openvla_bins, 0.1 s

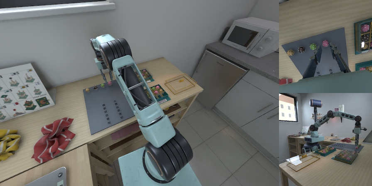R -252 -113 831, 1 66 75, 90 -34 28, 34. Base. Camera 627, 0 -66 -75

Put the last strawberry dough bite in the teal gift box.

128 129 129 128 128 128 62 128 128 128
